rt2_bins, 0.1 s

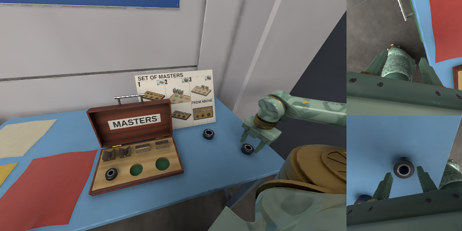R 235 -515 847, -1 1 -100, -98 18 1, 54. L 405 290 909, 1 -1 -100, 51 -86 1, 70. Base. Head -38 38. Camera 190 -53 1261, 62 -48 -62, -62 -79 0

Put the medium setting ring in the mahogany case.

0 128 128 128 128 128 128 111 128 128 128 128 128 128 94 128 128 128 128 128
